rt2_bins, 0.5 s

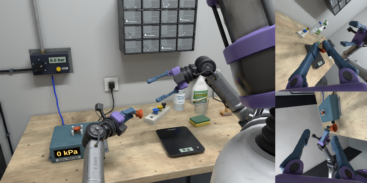R 457 -367 298, 77 45 -46, -56 11 -82, 65. L 527 -289 211, 0 -100 -3, -47 -2 88, 11. Camera 74 360 608, 50 -78 -36, -84 -54 -2

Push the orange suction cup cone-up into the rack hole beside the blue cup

0 143 139 122 140 118 127 90 140 132 156 74 171 125 238
